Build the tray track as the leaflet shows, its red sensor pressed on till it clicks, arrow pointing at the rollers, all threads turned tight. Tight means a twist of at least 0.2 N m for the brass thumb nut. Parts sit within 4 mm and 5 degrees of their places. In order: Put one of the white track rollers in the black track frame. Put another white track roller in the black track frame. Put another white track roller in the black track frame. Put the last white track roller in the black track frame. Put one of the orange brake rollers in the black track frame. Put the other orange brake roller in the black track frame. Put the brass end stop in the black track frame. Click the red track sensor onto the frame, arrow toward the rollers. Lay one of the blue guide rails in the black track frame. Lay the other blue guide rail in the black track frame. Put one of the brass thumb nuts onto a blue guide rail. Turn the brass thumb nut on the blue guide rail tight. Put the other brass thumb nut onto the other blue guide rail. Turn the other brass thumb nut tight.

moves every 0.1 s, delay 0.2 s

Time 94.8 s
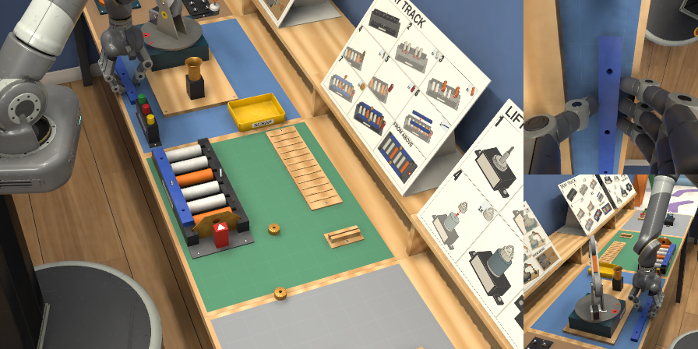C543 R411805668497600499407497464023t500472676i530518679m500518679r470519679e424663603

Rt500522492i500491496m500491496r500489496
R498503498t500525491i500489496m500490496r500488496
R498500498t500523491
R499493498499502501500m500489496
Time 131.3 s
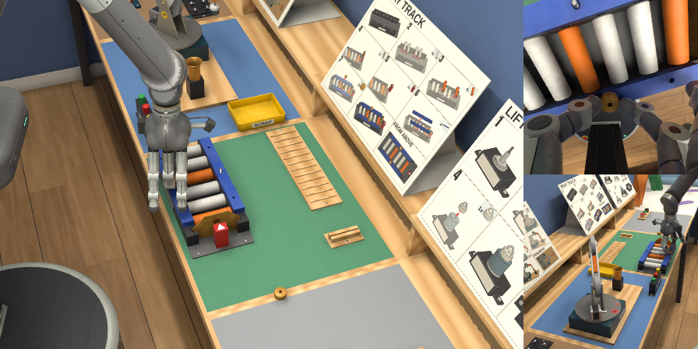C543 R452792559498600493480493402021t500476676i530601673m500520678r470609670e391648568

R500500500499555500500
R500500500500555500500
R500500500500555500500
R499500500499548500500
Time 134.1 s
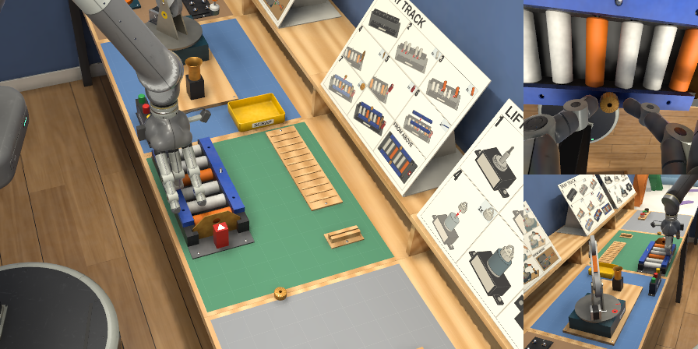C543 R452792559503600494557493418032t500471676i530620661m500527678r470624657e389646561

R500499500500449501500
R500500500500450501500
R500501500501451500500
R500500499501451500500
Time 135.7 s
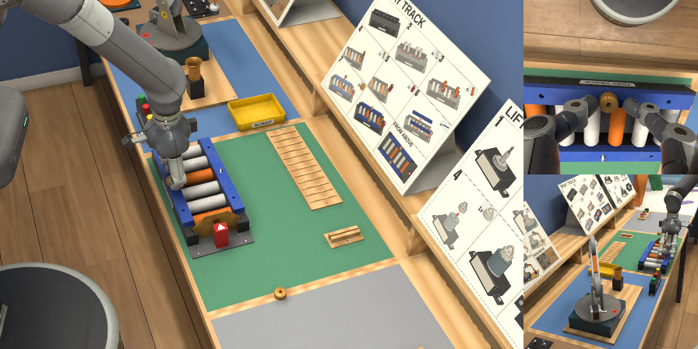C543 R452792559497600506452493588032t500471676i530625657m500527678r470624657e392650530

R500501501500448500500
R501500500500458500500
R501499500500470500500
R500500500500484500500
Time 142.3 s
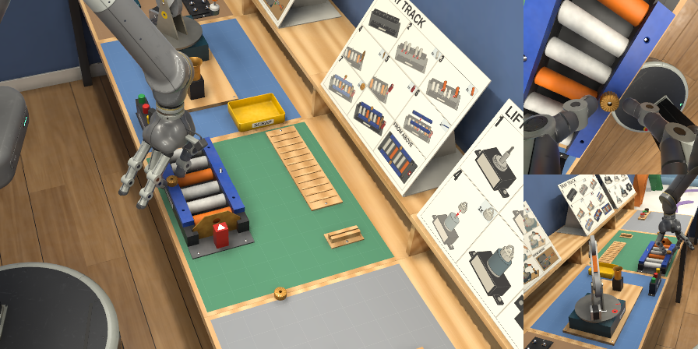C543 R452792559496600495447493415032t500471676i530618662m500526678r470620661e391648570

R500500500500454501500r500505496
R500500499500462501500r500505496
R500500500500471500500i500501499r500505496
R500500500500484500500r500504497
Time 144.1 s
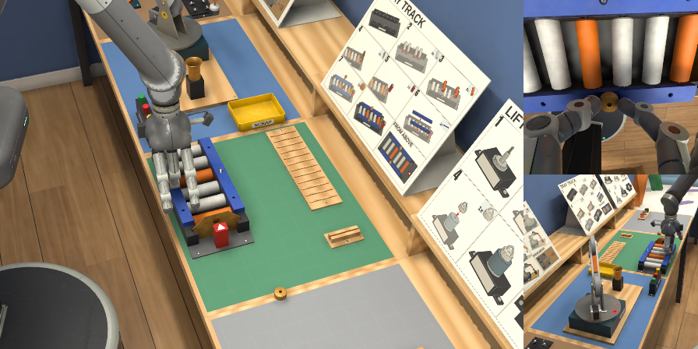C543 R452792559500600493526493404019t500476675i530621660m500518678r470621660e390646564

R500500500501517500500i500492506r500492506
R500500500500527500500i500492505r500492505
R500500500500533500500i500492505r500492505e503502505
R499503500500535500500t500516493i500492505m500475488r500492505
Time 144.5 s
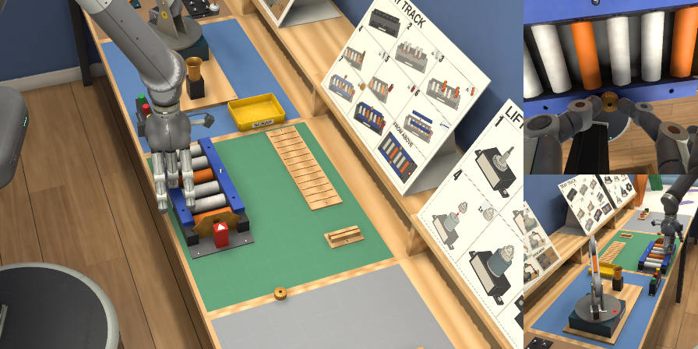C543 R452792559499600493509493401016t500478675i530612667m500516676r470612667e390647565

R499504500500536501500i500492505r500492505
R500504500500536501500t500510496i500493504m500475487r500492504
R500504501500536501500t500511496i500496502m500473487
R499504501499536501500t500511495i500497501m500473486
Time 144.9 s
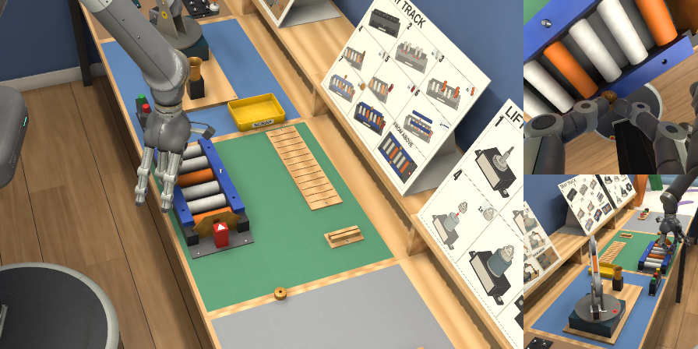C543 R452791559496600495457494410004t500486672i530602673m500513676r470602673e391648568

R499504501499536501500i500498501r500496502
R500504501500537500500i500497501
R500504500500537500500
R500505500500537501500
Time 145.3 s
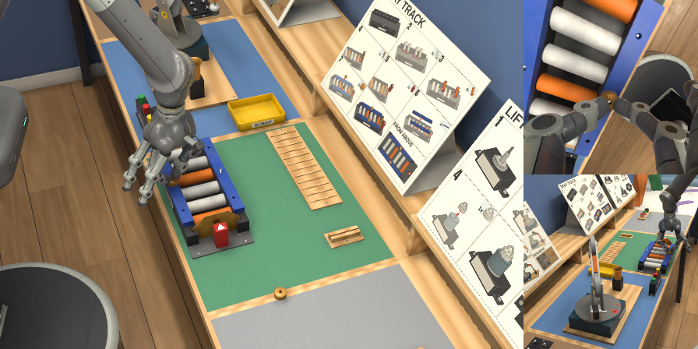C543 R452791559493600498417493445004t500486672i530598675m500513676r470597675e391649572

R500505500500537501500t500512495i500498501
R500505500500532501500
R500505499500525501500
R500506499499517501500
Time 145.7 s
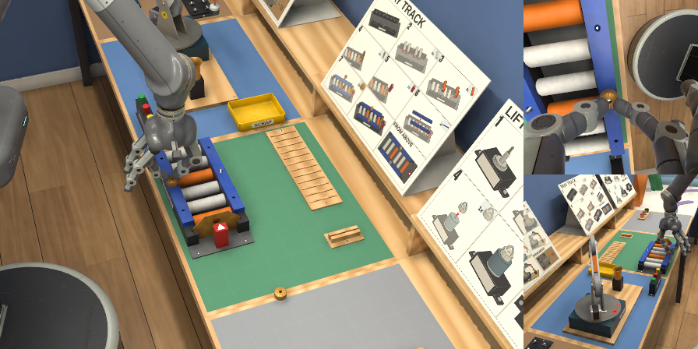C543 R452791559493600502400493496004t500486672i530596676m500513676r470595676e391650575

hold
hold
hold
R499505497t500510496i500503499m500476488r500503499
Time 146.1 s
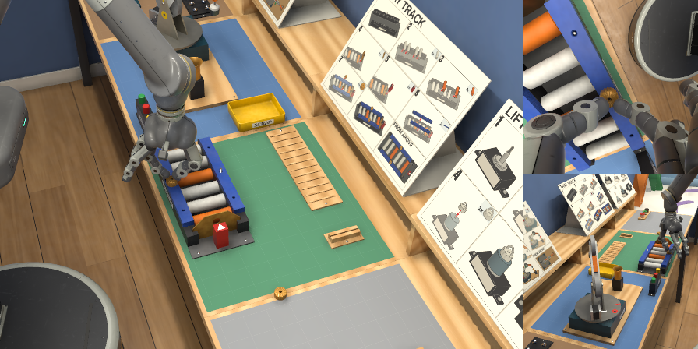C543 R452791560494600503401493515005t500486672i530595676m500513676r470595676e391650577

R499505497500499501500t500501500i500514492m500490495r500514492
R500505497500497501500t500490503i500523486m500507501r500523486
R500505497500493500500t500486504m500513502
R499505497499483500500t500483504i500516489m500515502r500516489e503500494
R499505498499474501500t500480506i500511491r500511491e503500492
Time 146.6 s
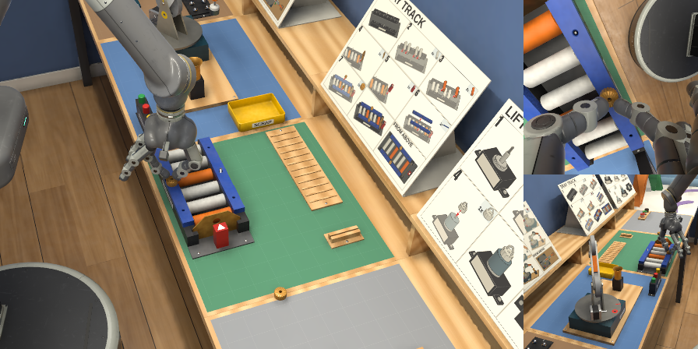C543 R452791560493600504401493511006t500486672i530611668m500515676r470611668e391650576

R501506499500470501500t500480506i500507494m500504501r500507494e504501494
R501503499500470500500t500486503e502500495
R500500500500471500500t500499500m500499500r500503497
R499500500500471500500t500505499
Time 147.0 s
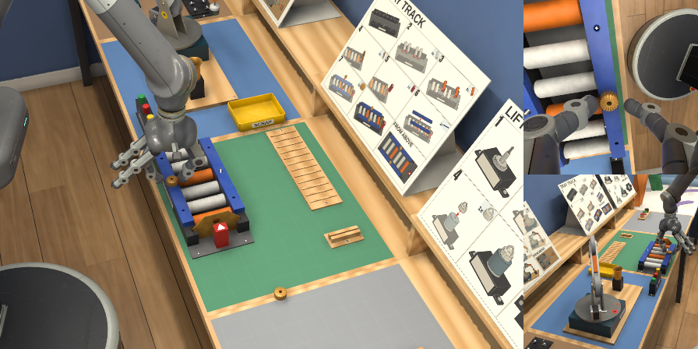C543 R452792559492600501403493478036t500469676i530623658m500528678r470623659e392650573

R500501500500472500500
R500501500500475500500t500505499
R500500500500485500500
hold
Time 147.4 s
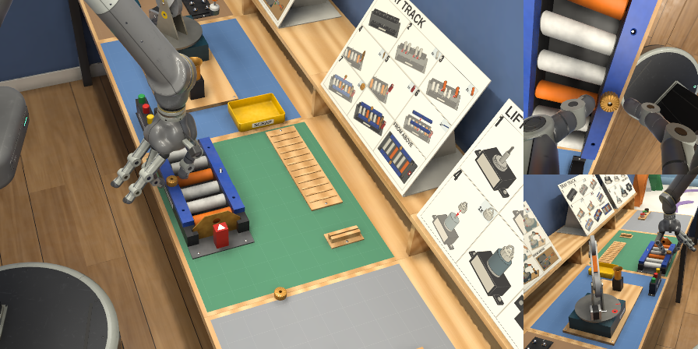C543 R452792559493600497425493434035t500469676i530625657m500527678r470622659e392649571

hold
Rt500505500m500496500r500502498
Rm500495500
Rt500505500m500495500
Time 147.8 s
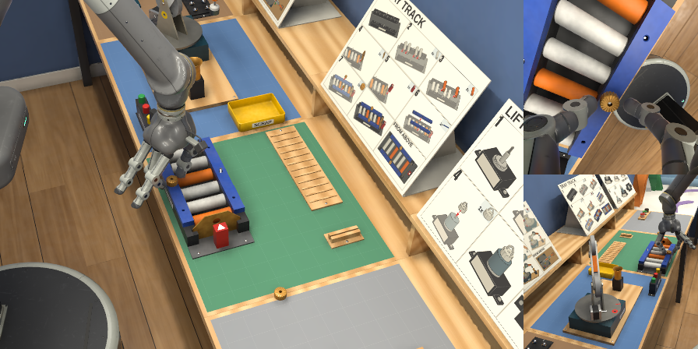C543 R452792559493600496431493428032t500471676i530625657m500526678r470622659e392649570

Rt500505500m500495500
Rt500501500m500495500
Rm500495500
Rt500506498i500499501m500493497
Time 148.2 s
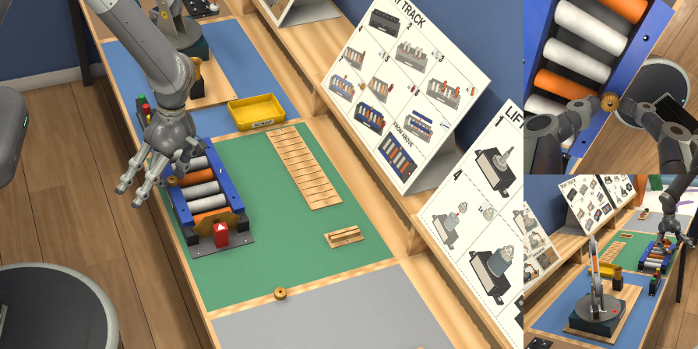C543 R452792559493600497431493428023t500474676i530625657m500520679r470621660e392649570

Rt500515495i500494505m500481492r500499500
Rt500523491i500493506m500470485r500496504
Rt500524490i500493506m500468484r500493506
R500500499500502499500t500524490i500492506m500467484r500493505
R500500499500511499500i500492506r500493505
R500500499500521500500i500492506r500493505
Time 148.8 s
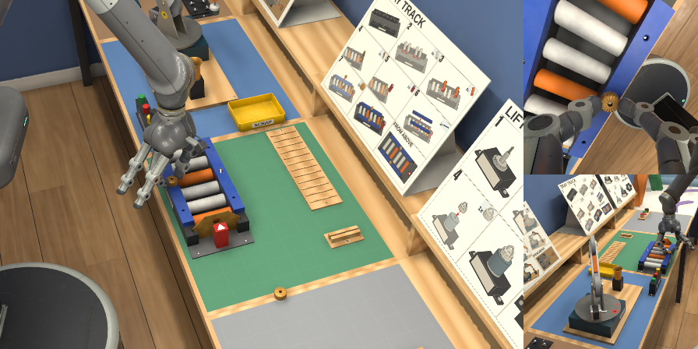C543 R452793559493600497430493428019t500477676i530619662m500519677r470617664e392649570

R500501499500526500500i500492505r500493505
R500501499500528500500i500492505
R499501499500528500500i500493504r500498501
R499501500500528501500i500493504r500501499
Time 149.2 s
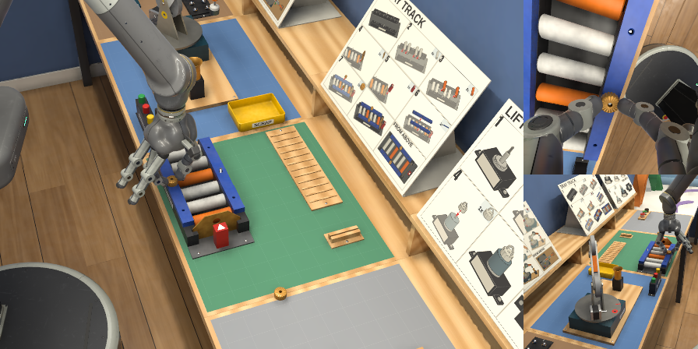C543 R452793559493600498414493449019t500477676i530610669m500519677r470609670e392649572

R498501502501527501500
R498502503500527500500i500495502
R499502502500524500500
R499503501500519500500i500497501m500469485e501501501
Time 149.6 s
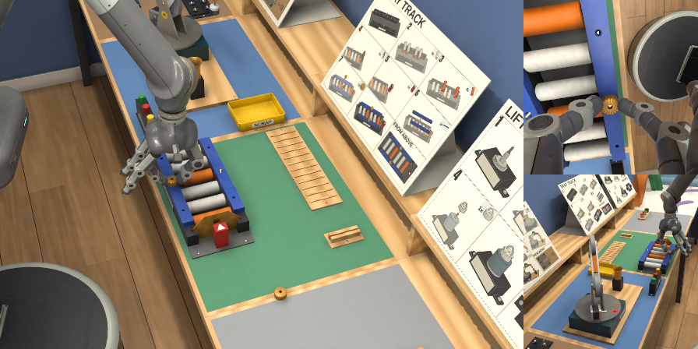C543 R452792558493600502400493493017t500478675i530601674m500518677r470603673e392650575

R499504501500511500500t500519492i500497501m500475489
hold
Rt500510496i500501500m500478490r500506496
hold
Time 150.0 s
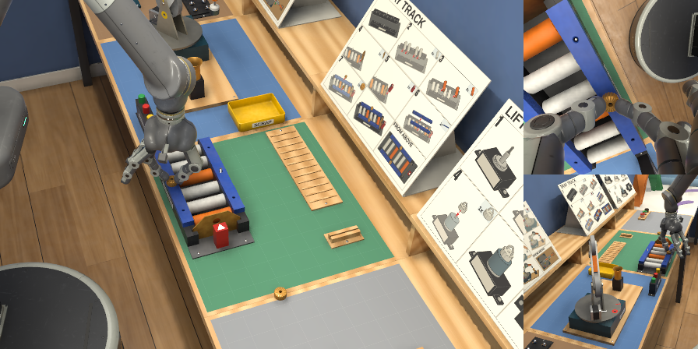C543 R452791558494600503402494516005t500487672i530597675m500515676r470603673e392650575

Ri500503499m500477489r500509494
Rt500502500i500507496m500486494
Rt500490503i500516490m500502500r500516488
Rt500481504i500521486m500514502r500513490
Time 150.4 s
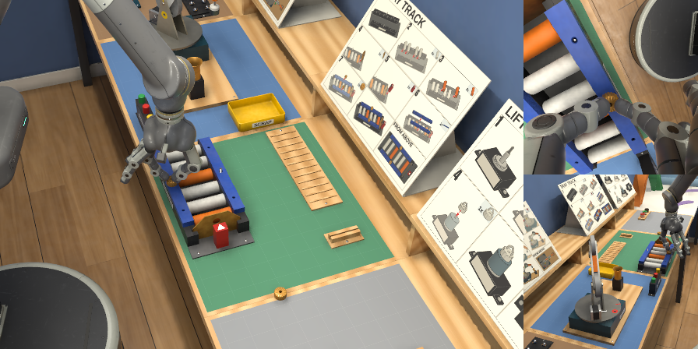C543 R452791558494600503402494516005t500487672i530599675m500515676r470607671e392650575

Rt500479504i500516489m500517502r500510492
Rt500476506i500512490m500519503
Rt500475506i500508494m500508501r500505496
Rm500502501
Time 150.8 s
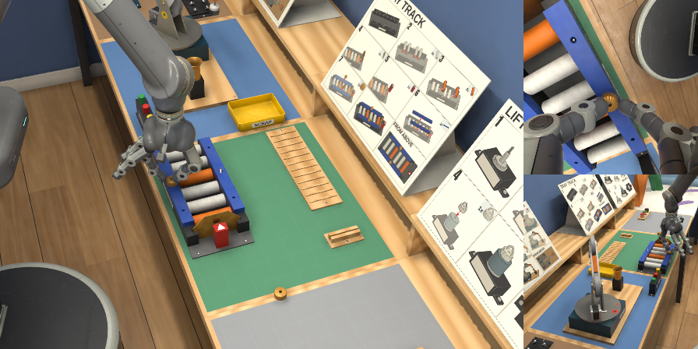C543 R452791559495600503402494517025t500478672i530618662m500527677r470617664e392650576

R500497500t500499500m500498500r500505496
R501487499500499500500t500505499r500505495
R504478496500496498500
R511477485500489493500
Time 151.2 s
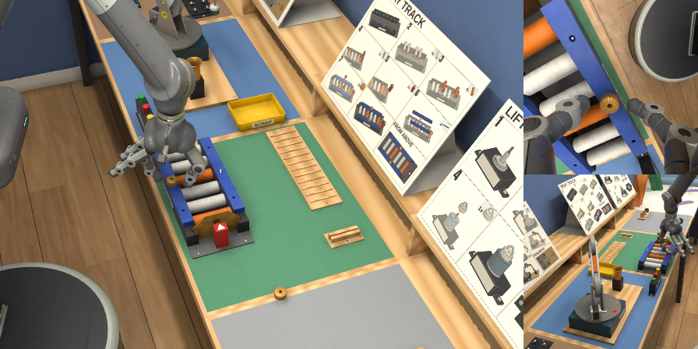C543 R452792559494600503402493516047t500461677i530625657m500531678r470621660e391650575

R518482475498481487500
R520489472496479483500
R518494475495479481500t500501500
R518497476493478481500
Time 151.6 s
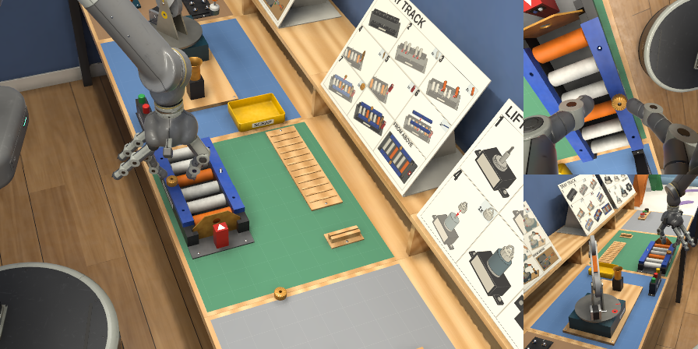C543 R458783551507600501400507495041t500466676i530625657m500531678r470624657e384644568

R518499476490477483500
R519500475488475487500
R520500474487473491500
R523501472486471495500
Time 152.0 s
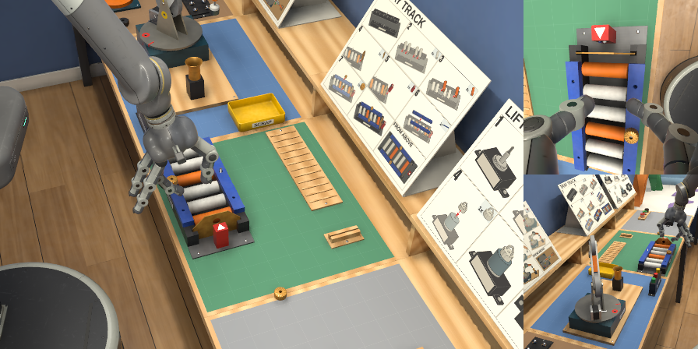C543 R467782540533594497413529460041t500467676i530625657m500531678r470624657e382642558

R525502471484469499500
R525502471483468501500
R525503472483468502500
R524504471484469502500
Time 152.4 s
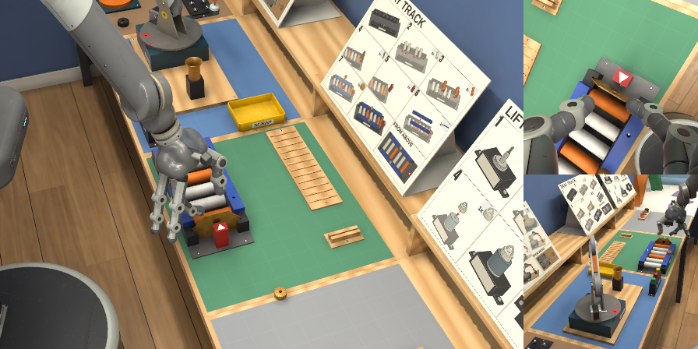C543 R477782528540591493443519420041t500467676i530625657m500531678r470624657e388645550

R524504471484469502500
R525504471484469502500
R525505472484469503500
R525506471486470507500
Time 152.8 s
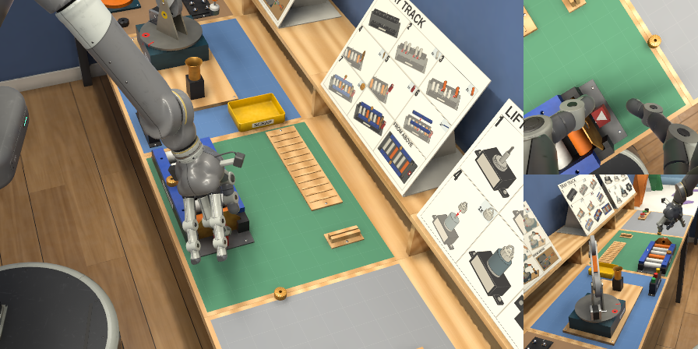C543 R488784515541591490488494401041t500467676i530625657m500531678r470624657e396650541

R526507472489472512500e523522474
R526507473493474516500e526528473
R525508473496476518500
R524510475498478517500
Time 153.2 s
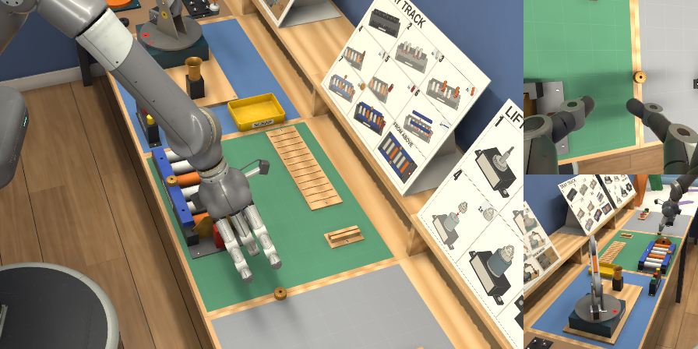C543 R499787502532594489535478409041t500467676i530625657m500531678r470624657e406660530

R522512477499481514500
R520513479500483512500
R515517483500487508500
R511521488500491504500
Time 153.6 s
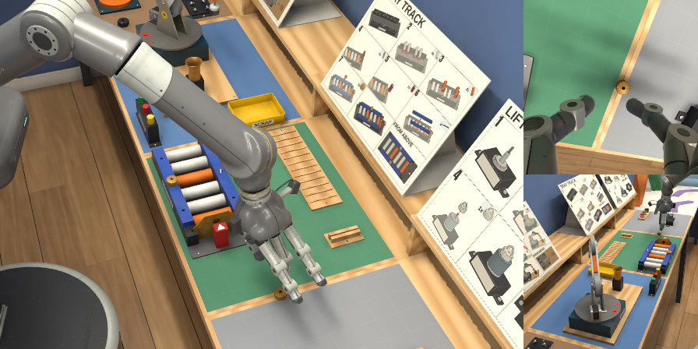C543 R509791492511599494566488426041t500467676i530625657m500531678r470624657e420679521

R506514494500495501500
hold
hold
hold
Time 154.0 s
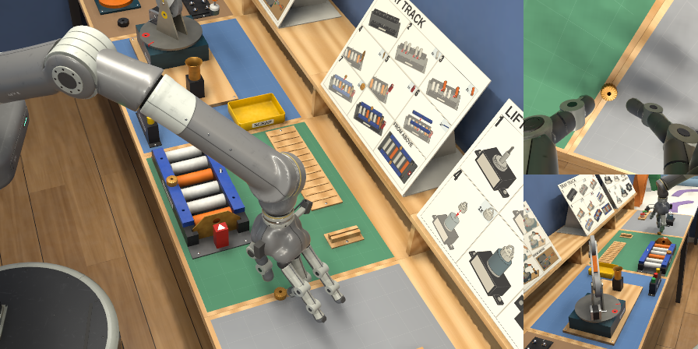C543 R513798487505600496575493435041t500467676i530625657m500531678r470624657e424688518

R500509502499500500500
R501517502
R501518502
R501514500
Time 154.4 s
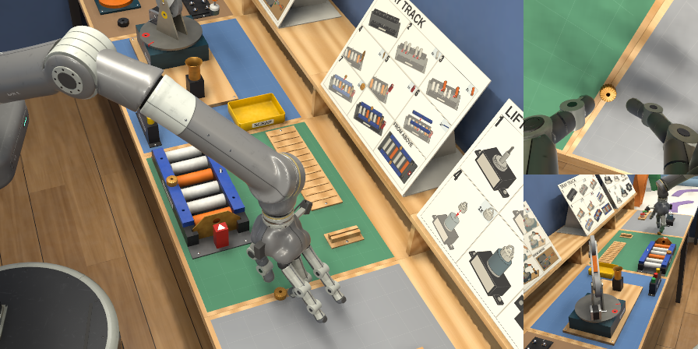C543 R513801488505600495575493435041t500467676i530625657m500531678r470624657e425689519

R499508500
R499504500
hold
hold
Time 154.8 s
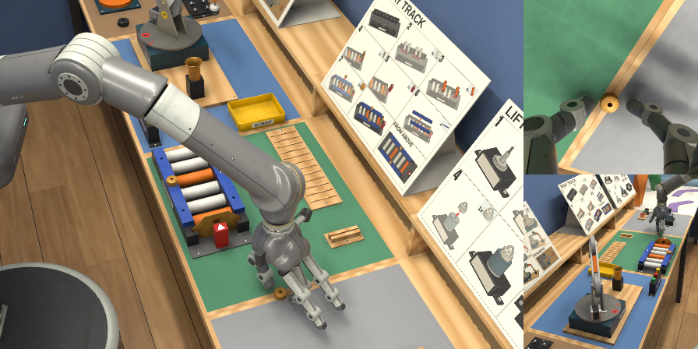C543 R513805488505600495575493435040t500468675i530625657m500531678r470624657e426691518

Rt500504501m500494500
hold
hold
Rt500505500m500494500
Rt500506500m500494500
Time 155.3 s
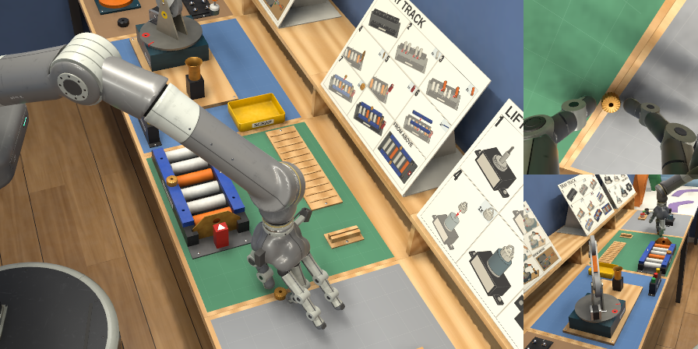C543 R513805488505600495575493435033t500469676i530625657m500526678r470624657e426691518

Rm500494500
Rt500506500m500498500
Rt500506500
Rm500501500
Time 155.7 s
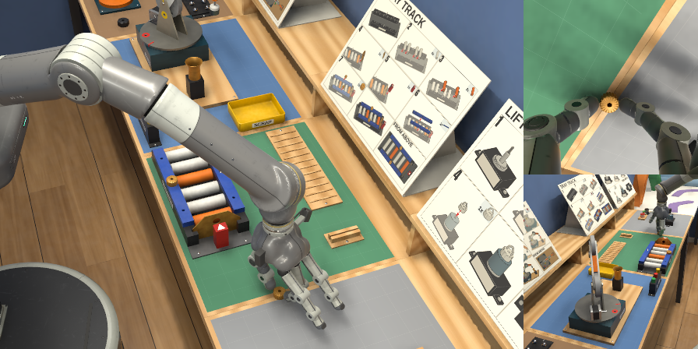C543 R513805488505600496575493435024t500474676i530625657m500521679r470624657e426691518

Rt500502499m500497499
Rt500504498i500498502m500491497r500497503
Rt500507497i500494505m500486495r500494505
R501502499t500509497i500492507m500486495r500493506
R501499499i500492506r500492506
R499493502499497499500i500492506r500492506
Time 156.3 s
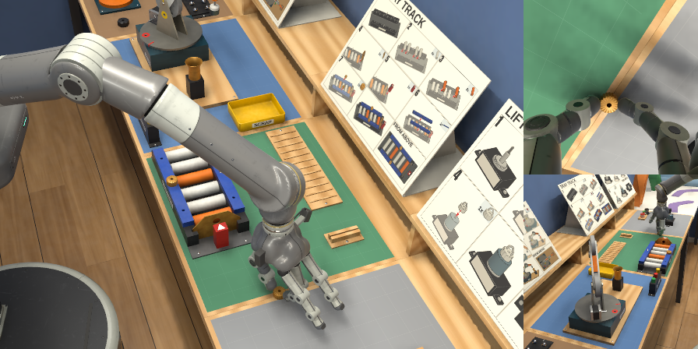C543 R513805488505600495575493435021t500475675i530622660m500518678r470621660e426691518

R497485507499492499500i500492506r500492506
R494479514497485497500i500492505r500492505
R489479522495476493500i500492505r500492505
R486481527493470490500i500492505r500492505
